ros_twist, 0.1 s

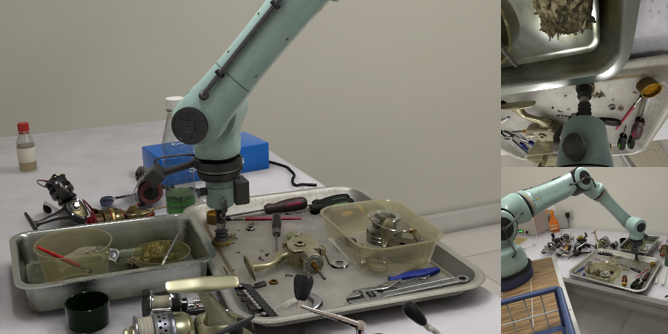R 486 -671 13, 0 0 -100, -72 -70 0, 0. Camera 1327 -233 411, -87 -40 -29, -41 91 -3

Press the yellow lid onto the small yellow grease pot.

twist: {linear: {x: -0.042, y: -0.027, z: 0.134}, angular: {x: 0.00, y: 0.00, z: 0.00}}
gripper: {position: 0.000}
